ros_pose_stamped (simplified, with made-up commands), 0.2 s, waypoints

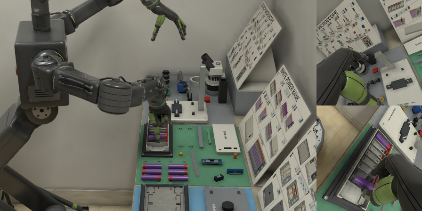R 407 -192 835, 7 -29 -95, 22 94 -27, 6, tips 15 32 124, 16 60 125, 7 45 63, -10 43 56, -22 42 51. L 490 68 1117, 0 0 -100, -100 0 0, 96, tips 15 12 123, 21 -106 124, 4 -106 125, -13 -107 122, -28 -104 102. Base. Camera 112 -1842 1743, 16 89 -43, 98 -17 1
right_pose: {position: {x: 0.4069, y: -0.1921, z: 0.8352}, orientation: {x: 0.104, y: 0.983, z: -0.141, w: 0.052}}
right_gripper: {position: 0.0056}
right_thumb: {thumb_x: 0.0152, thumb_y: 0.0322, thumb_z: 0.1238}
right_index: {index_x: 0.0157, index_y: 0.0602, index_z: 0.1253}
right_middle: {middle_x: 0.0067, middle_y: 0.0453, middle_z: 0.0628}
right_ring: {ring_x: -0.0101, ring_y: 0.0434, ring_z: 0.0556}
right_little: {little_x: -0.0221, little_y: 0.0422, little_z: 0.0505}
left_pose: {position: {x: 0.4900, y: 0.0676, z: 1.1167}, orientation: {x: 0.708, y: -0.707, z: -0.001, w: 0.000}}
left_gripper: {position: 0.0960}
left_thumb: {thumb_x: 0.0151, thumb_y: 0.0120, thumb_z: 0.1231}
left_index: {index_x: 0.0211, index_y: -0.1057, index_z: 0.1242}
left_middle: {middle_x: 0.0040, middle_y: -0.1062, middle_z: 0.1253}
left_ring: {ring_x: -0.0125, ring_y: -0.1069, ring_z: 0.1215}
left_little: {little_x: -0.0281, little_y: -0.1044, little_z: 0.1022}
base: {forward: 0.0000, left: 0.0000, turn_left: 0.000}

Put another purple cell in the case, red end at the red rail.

right_pose: {position: {x: 0.4054, y: -0.1919, z: 0.8301}, orientation: {x: 0.102, y: 0.983, z: -0.143, w: 0.043}}
right_gripper: {position: 0.0000}
right_thumb: {thumb_x: 0.0163, thumb_y: 0.0428, thumb_z: 0.1206}
right_index: {index_x: 0.0175, index_y: 0.0487, index_z: 0.1216}
right_middle: {middle_x: 0.0067, middle_y: 0.0448, middle_z: 0.0627}
right_ring: {ring_x: -0.0102, ring_y: 0.0436, ring_z: 0.0555}
right_little: {little_x: -0.0217, little_y: 0.0422, little_z: 0.0505}
left_pose: {position: {x: 0.4896, y: 0.0675, z: 1.1164}, orientation: {x: 0.708, y: -0.707, z: -0.001, w: 0.000}}
base: {forward: -0.0001, left: -0.0002, turn_left: 0.000}
